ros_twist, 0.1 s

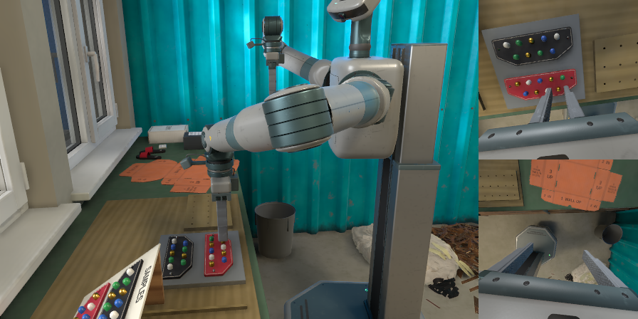R 325 -261 336, 0 0 -100, 0 -100 0, 128. L 446 350 58, 0 0 -100, 17 -98 0, 30. Base. Camera 300 1240 537, 10 -95 -29, -99 -10 -3

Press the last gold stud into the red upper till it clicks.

right_twist: {linear: {x: 0.000, y: 0.000, z: 0.000}, angular: {x: 0.00, y: 0.00, z: 0.00}}
right_gripper: {position: 0.128}
left_twist: {linear: {x: 0.005, y: 0.067, z: 0.232}, angular: {x: 0.00, y: 0.00, z: 0.00}}
left_gripper: {position: 0.070}
cmd_vel: {linear: {x: 0.000, y: 0.000}, angular: {z: 0.00}}
